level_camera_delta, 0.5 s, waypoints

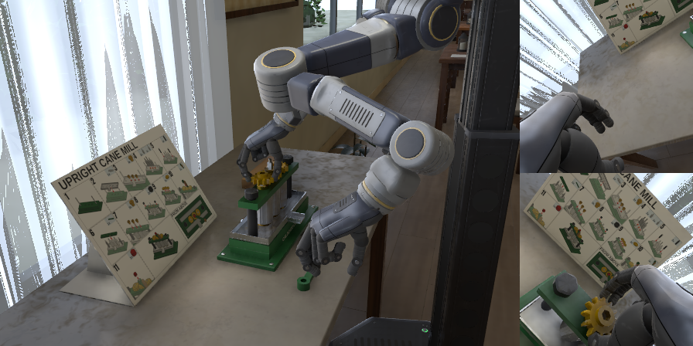R -10 439 1070, 0 100 0, -99 0 15, 46, tips 15 16 124, 24 77 125, 6 77 125, -10 42 56, -22 41 51. L 104 429 655, 0 100 0, 99 0 -16, 41, tips 15 -19 125, 24 -75 126, 6 -75 125, -10 -40 66, -21 -39 59. Base. Camera 622, -1 37 93, 100 3 0

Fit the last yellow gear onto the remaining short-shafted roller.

R500510501500500500510t500494500i500505500m500506500r499500501l501499501 L500500500500500500501t500500500i500500500m500500500r500500500l500500500 B500500500
